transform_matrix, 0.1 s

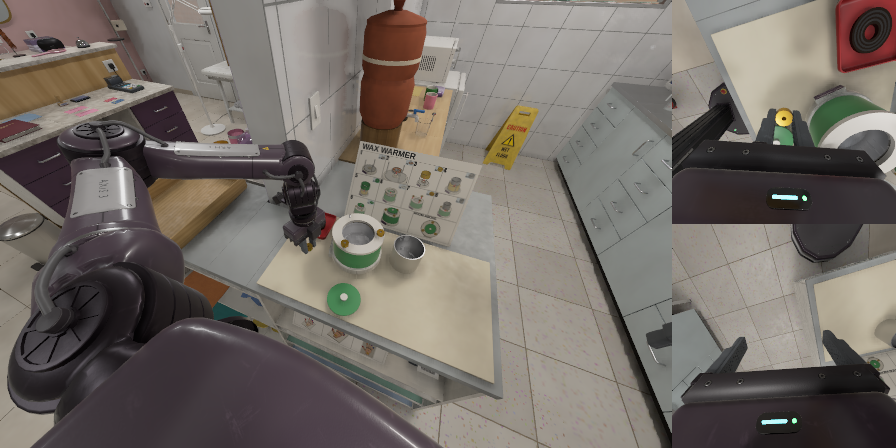R 459 -352 336, 0 0 -100, 0 100 0, 110. L 411 335 146, 0 0 -100, 99 -14 0, 22. Base. Head 34 48. Camera 121 44 692, 56 37 -74, 55 -83 0
right matrix: -1.000 0.000 -0.001 0.459 0.000 1.000 -0.003 -0.352 0.001 -0.003 -1.000 0.336; gripper: 0.110
left matrix: 0.143 0.990 0.005 0.411 0.990 -0.143 -0.003 0.335 -0.002 0.005 -1.000 0.146; gripper: 0.022
base: 0.000 0.000 0.000
head: 0.586 0.837

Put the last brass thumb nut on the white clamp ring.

right matrix: -1.000 0.000 0.000 0.459 0.000 1.000 -0.002 -0.352 0.000 -0.002 -1.000 0.336
left matrix: -0.246 0.969 0.004 0.444 0.969 0.246 -0.001 0.327 -0.002 0.004 -1.000 0.167; gripper: 0.012
